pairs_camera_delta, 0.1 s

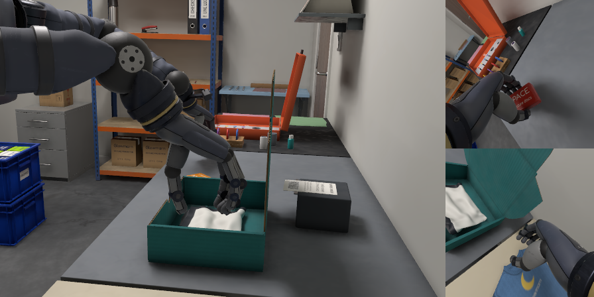R -30 77 615, -2 97 24, 95 -5 29, 40, tips 15 19 124, 21 74 126, 4 75 125, -12 75 121, -27 77 109. L -63 -19 1397, -3 97 24, -63 17 -76, 47, tips 16 -15 124, 21 -76 125, 4 -77 125, -13 -76 121, -27 -73 109. Base. Camera 386, 3 -97 -24

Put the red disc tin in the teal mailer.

R: position x=+0 y=+0 z=+0 grip=-1 thumb thumb_x=+0 thumb_y=+0 thumb_z=+0 index index_x=+0 index_y=+0 index_z=+0 middle middle_x=+0 middle_y=+0 middle_z=+0 ring ring_x=-1 ring_y=-1 ring_z=+1 little little_x=+0 little_y=+0 little_z=+0 | L: position x=+3 y=-34 z=-27 rotation rx=-0.1 ry=+1.9 rz=+0.5 grip=-14 thumb thumb_x=+0 thumb_y=-18 thumb_z=-3 index index_x=+0 index_y=+11 index_z=-2 middle middle_x=+0 middle_y=+6 middle_z=-1 ring ring_x=+0 ring_y=+2 ring_z=+0 little little_x=+0 little_y=+0 little_z=+0 | base forward=+0 left=+0 turn_left=+0.0
